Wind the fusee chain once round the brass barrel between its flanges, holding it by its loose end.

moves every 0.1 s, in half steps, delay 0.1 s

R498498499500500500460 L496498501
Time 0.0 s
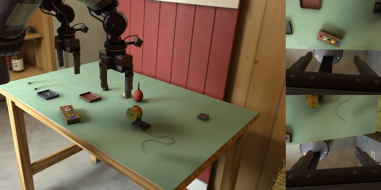C523 R484584454500600500571500429110e455494387 L432585511500600500571500429110e365473527

R510506500500494500460 L489498507
R532520503498486500460 L477498516
R547536505498476500500 L462500528
R555548505498468499500 L452500539
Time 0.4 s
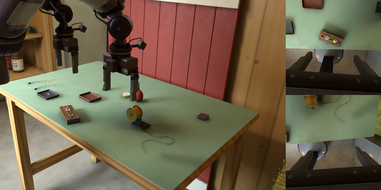C523 R491588454499600499578500437096e458494392 L428585515500600500571500429110e361472529

R559560504500464498460 L447500542e463494532
R558574502500460498460 L446498540e461498541
R554586501500458498463 L453498534e466504539
R546594501500456498500 L464498528e474508537
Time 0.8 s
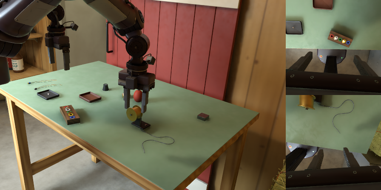C523 R502602455500600498591499459045e464496399 L418585523500600500571500429110e354471535

R535598500501454498500 L475500516e486508526
R525600500502454500500
R515592501502460500500
R506580501504464499500
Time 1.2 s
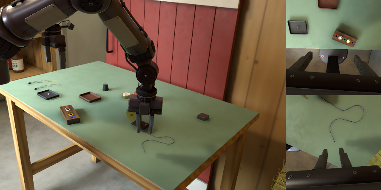C523 R510626455500600498600500495030e474505412 L414585526500600500571500429110e350472541

R500562500504470499500
R498544500504478499500
R498524500502488500500
R498508500
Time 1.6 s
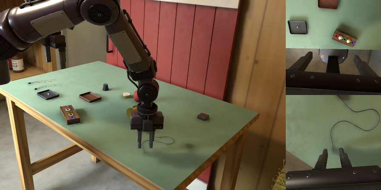C523 R511637455500600500599500512030e477510416 L414585526500600500571500429110e350472540

hold
hold
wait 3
R496496499 L494498501
hold
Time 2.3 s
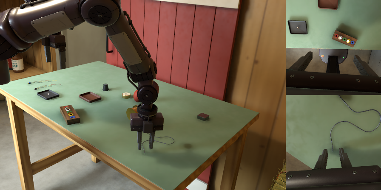C523 R511637455500600500599500512030e477510416 L414585526500600500571500429110e349472541

R496496499
hold
hold
R498498500500500500497
R498502500
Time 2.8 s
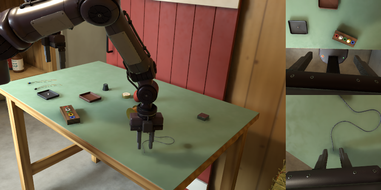C523 R511637455500600500599500512030e477510416 L414585526500600500571500429110e349472541

R497508503
R497510503
R499508502500500500497
R498508500
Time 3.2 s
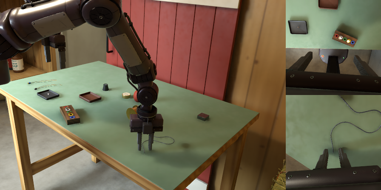C523 R511639455500600500599500512024e478512417 L414585526500600500571500429110e349472541

R498508499500500498497
R498508499
R496508501500500500497
R496508501
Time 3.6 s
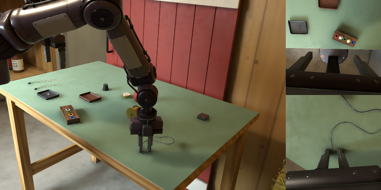C523 R511641455500600499599500512018e479513418 L414585526500600500571500429110e349472541

R498510500502500500497
R498498499500500500500
hold
hold
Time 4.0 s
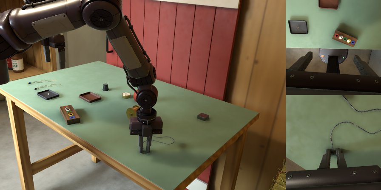C523 R511641455500600500599500512015e479513418 L414585526500600500571500429110e349472541

R496498501
hold
hold
R498498500500500500497
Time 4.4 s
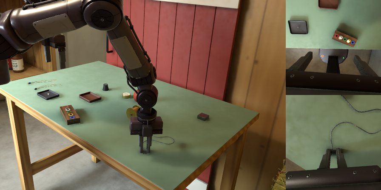C523 R511641455500600500599500512015e479513418 L414585526500600500571500429110e349472541

R498498500502500500496
hold
R498498499500500500500
hold
hold
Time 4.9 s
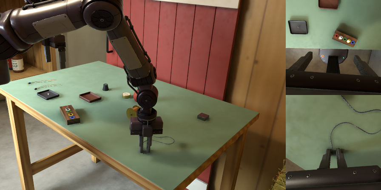C523 R511641455500600500599500512015e479513418 L414585526500600500571500429110e349472541

R496498499500500500497
hold
R498498499500500500497
hold
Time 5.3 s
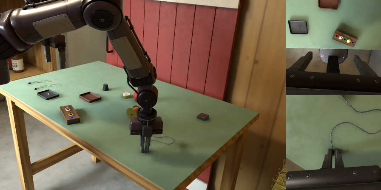C523 R511641455500600500599500512001e479513418 L414585526500600500571500429110e349472541

R498492500
R498482500
R496466501
R496448499
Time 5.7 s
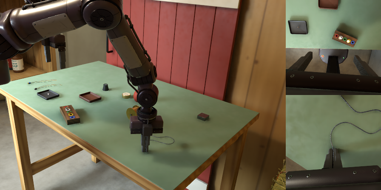C523 R511639455500600500599500512001e478511416 L414585526500600500571500429110e349472541

R498450499
R498472500
hold
hold
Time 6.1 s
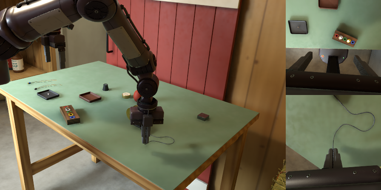C523 R510631455500600500599500512001e476508414 L414585526500600500571500429110e349472541

hold
R496498499
R494496499
R485488508
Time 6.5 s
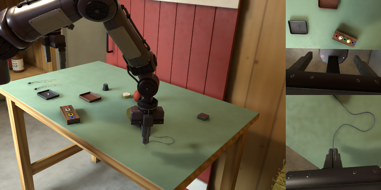C523 R511632455500600500599500512001e476507414 L414585526500600500571500429110e349472541

R475478516502500501500
R461468526502498501500
R450460531503498503500
R444452541503498503500
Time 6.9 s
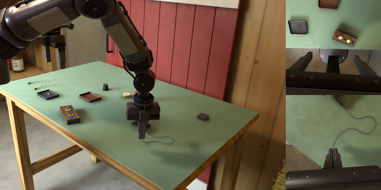C523 R505627460499600501599501513001e474504412 L414585526500600500571500429110e349472541

R439448546503498503500
R438448550505498505500
R439450554507498504500e488476509
R442454558507498502500
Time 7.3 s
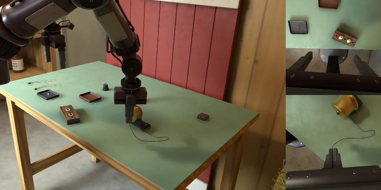C523 R492616470496600505599503514001e471499411 L414585526500600500571500429110e349472541

R445454561507498502500
R448454564509498504500
R450454566509498504500
R451454568511496501500
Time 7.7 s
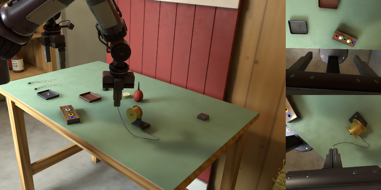C523 R482607482494599510599504516001e469496414 L414585526500600500571500429110e349472541

R455452567511496501500e504502516
R459448566511498501500e505504513
R462446565513500501500
R464440564513498501500
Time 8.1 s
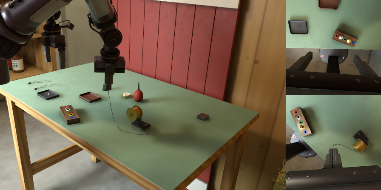C523 R472595499493598519598504518001e469494417 L414585526500600500571500429110e349472540

R465434560511498501500e501498514
R469430557511498501500e503500512
R474428554513500501500
R480422546512500499500
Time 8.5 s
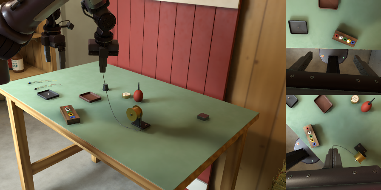C523 R465581512492596527598503520001e468492420 L414585526500600500571500429110e349472540

R487418540510500500500
R497414530510500500500
R511412518508502498500
R530420495505504497500
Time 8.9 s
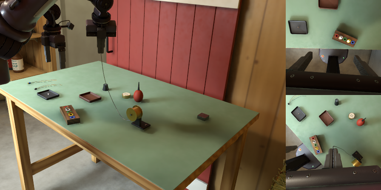C523 R464563520493594534598501519001e464487419 L414585526500600500571500429110e349472540

R545430474503504497500
R556444459501504498500
R562456450499504496500
R565466445499504494500
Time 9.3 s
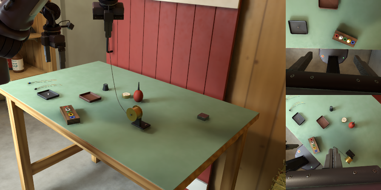C523 R475548514496593537599498516001e460485411 L414585526500600500571500429110e349472540

R564472443499506494500
R564480441497506495500
R566484441495504495500e497502486
R567488438495504495500
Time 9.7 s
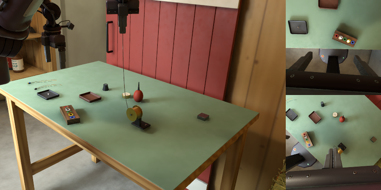C523 R488544502500593536599495513001e458485406 L414585526500600500571500429110e349472541

R567492438495506495500
R567496438495506495500
R565502439495506495500
R566508441495504495500
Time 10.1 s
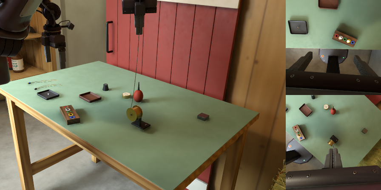C523 R505542487504595532599493509000e457486403 L414585526500600500571500429110e349472541

R566514441495504495500
R564522441495504495500
R562530442493504496500
R560538444493504496500
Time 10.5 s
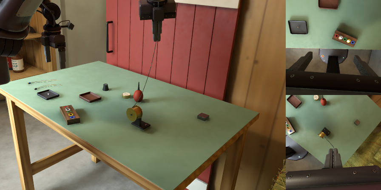C523 R518545476507595529599490507000e458486402 L414585526500600500571500429110e349472541

R557542447493504496500
R553548448493504496500
R552550450493504496500
R547550456
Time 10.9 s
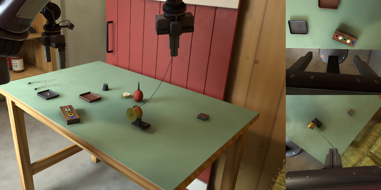C523 R534557462511597523599488504000e462490404 L414585526500600500571500429110e349472541

R540546461495502497500
R531536468493502498500
R521524478493502498500
R508510490
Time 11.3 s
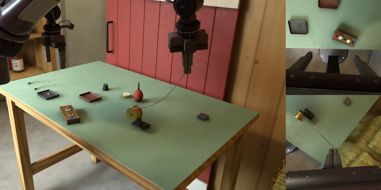C523 R542565455512597519599487504000e465493405 L414585526500600500571500429110e349472541

R499502496
hold
hold
hold
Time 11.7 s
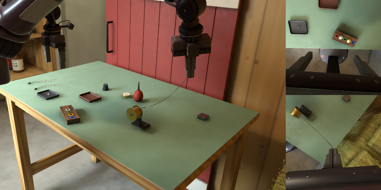C523 R543567453513598517599487503000e465493406 L414585526500600500571500429110e349472541

hold
hold
R496496501
hold
hold
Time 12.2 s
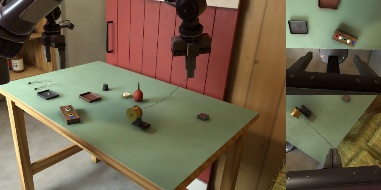C523 R543567453513598517599487503000e465493406 L414585526500600500571500429110e349472541

R487508507498500500500
R477520516496500501500
R469532524497500503500
R462538530495498503500
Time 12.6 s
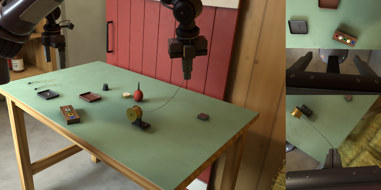C523 R540572457511598515599488504000e466494406 L414585526500600500571500429110e349472541

R457542535495498503500
R453542536497498505500
R451540537497498505500
R449540537497498505500
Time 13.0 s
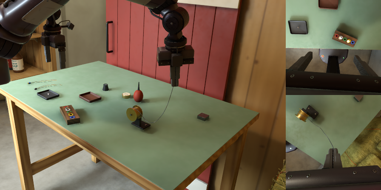C523 R531581465508599512599491506000e468496407 L414585526500600500571500429110e349472541

R448536540497498505500
R448534540497498505500
R446532538497498503500
R443534537497498503500
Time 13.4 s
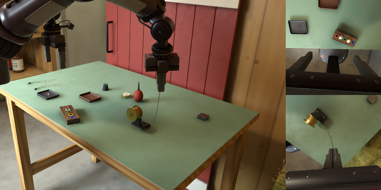C523 R520590473505599509600495507000e470497411 L414585526500600500571500429110e349472541

R444536530499498502500
R448542521499498504500
R453550510497498505500
R458558498497498503500
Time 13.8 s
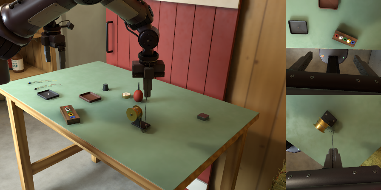C523 R509600478501600507600498509000e472500413 L414585526500600500571500429110e349472541

R468560485497498503500
R475562473
R481560465499500502500
R487558462496502501500
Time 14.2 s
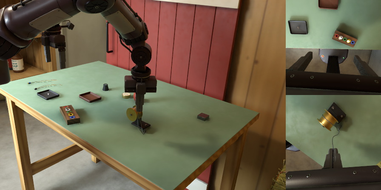C523 R504613473499600505600500509000e474505412 L414585526500600500571500429110e349472541

R489558457
R493556456496500501500
R496552451
R500550451498502499500
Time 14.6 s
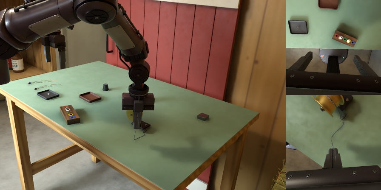C523 R503626464499600503600501509000e476510409 L414585526500600500571500429110e349472541

R501550446498502499500
R504546448498502499500
R503538454
R505530462498500499500
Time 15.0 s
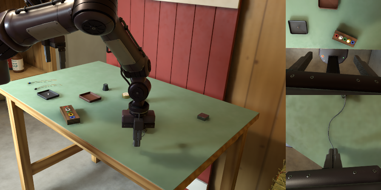C523 R503636454499600501600501507000e476514406 L414585526500600500571500429110e349472541

R503520472498500499500
R500512482
hold
hold
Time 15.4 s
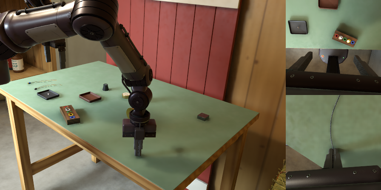C523 R504640448500600500600500507000e476517404 L414585526500600500571500429110e349472541

hold
hold
R498498500500500500530
hold
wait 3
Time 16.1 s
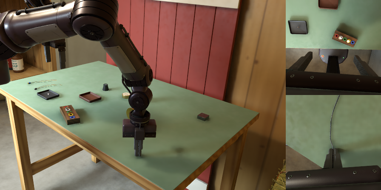C523 R505640448499600500600501507005e476517404 L414585526500600500571500429110e349472541

hold
hold
hold
R496490499
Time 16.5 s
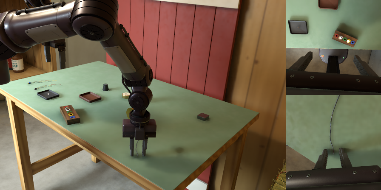C523 R505640449499600500600501507030e476517404 L414585526500600500571500429110e349472541

R496476499500500498500
R495460497500500498540
R492444494498500500540
R487432491498500500540
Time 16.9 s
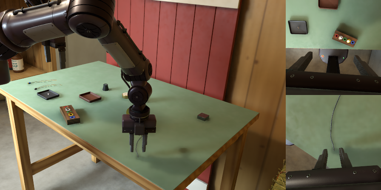C523 R504632448500600500600500507030e474514399 L414585526500600500571500429110e349472541

R484424485496500501540
R476424479497500503540
R468426471497500503540
R468440469496500501540e468474469
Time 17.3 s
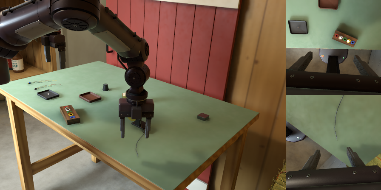C523 R500618445499600498600501507076e469510393 L414585526500600500571500429110e349472541

R471458472496500501500e474476480
R479474481
R489488490
hold
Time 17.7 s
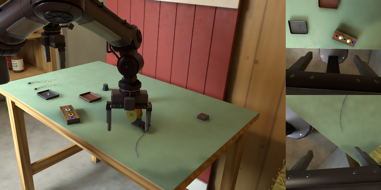C523 R496610440499600496600501507110e462506386 L414585526500600500571500429110e349472541

hold
hold
hold
hold
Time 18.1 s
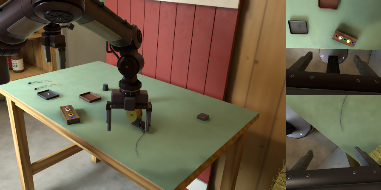C523 R496610440498600496600502507110e462506386 L414585526500600500571500429110e349472541

hold
hold
hold
hold
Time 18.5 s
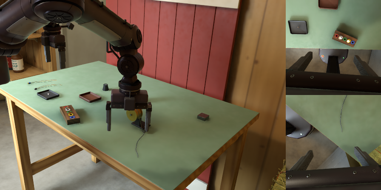C523 R496610440498600496600502507110e462506386 L414585526500600500571500429110e349472541

hold
hold
hold
hold
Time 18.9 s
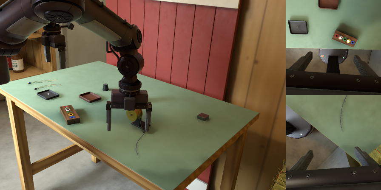C523 R496610440498600496600502507110e462506386 L414585526500600500571500429110e349472541

done
